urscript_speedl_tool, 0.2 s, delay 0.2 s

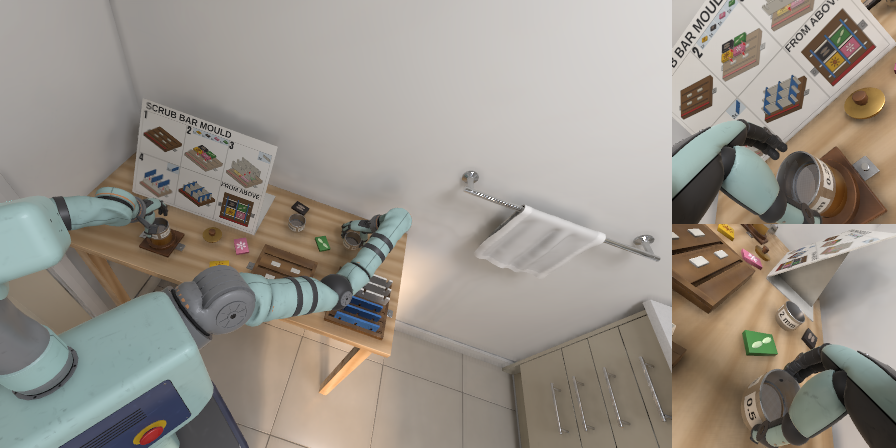R 256 847 622, 0 100 0, -86 0 51, 51, tips 13 7 105, 17 70 105, 3 71 105. L -329 802 555, 0 100 0, -13 0 -99, 69, tips 12 1 105, 18 -80 105, 3 -80 105. Base. Camera 893, 18 77 62, 97 -23 0

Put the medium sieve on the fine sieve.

speedl(in_tool([0.085, 0.176, -0.120, 0.00, 0.00, 0.00]), a=5) # right
rq_move(142) # right
set_thumb([0.000, 0.000, 0.000]) # right
set_index([0.000, 0.000, 0.000]) # right
set_middle([0.000, 0.000, 0.000]) # right
speedl(in_tool([-0.175, -0.056, -0.032, -0.01, 0.00, -0.59]), a=5) # left
rq_move(34) # left
set_thumb([0.000, 0.000, 0.000]) # left
set_index([0.000, 0.000, 0.000]) # left
set_middle([0.000, 0.000, 0.000]) # left
set_base([0.000, 0.000, 0.00])
